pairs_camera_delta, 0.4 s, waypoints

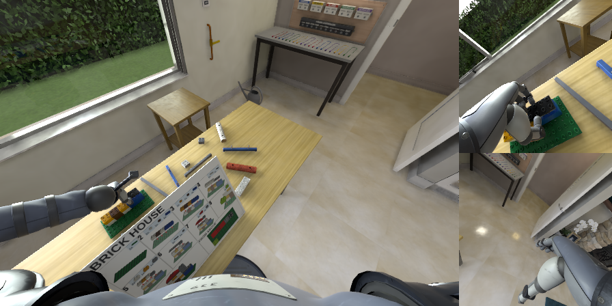R 698 -144 382, 0 62 78, 72 -54 43, 96, tips 15 -12 123, 21 106 124, 4 106 125, -13 107 122, -28 104 102. L -417 184 666, 9 60 80, 75 49 -45, 16, tips 17 -25 107, 17 -68 107, 6 -45 63, -10 -43 55, -22 -42 51. Base. Head 0 52. Camera 696, 0 -62 -78

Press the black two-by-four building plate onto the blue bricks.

R: position x=+0 y=+0 z=+1 rotation rx=-0.1 ry=-0.4 rz=+0.3 | L: position x=+0 y=+6 z=+8 rotation rx=-2.3 ry=+4.8 rz=-4.5 grip=-15 thumb thumb_x=+1 thumb_y=-6 thumb_z=-2 index index_x=+1 index_y=+5 index_z=-2 middle middle_x=+0 middle_y=+1 middle_z=+1 ring ring_x=+0 ring_y=+0 ring_z=+0 little little_x=+0 little_y=+0 little_z=+0 | base forward=+0 left=+0 turn_left=+0.0
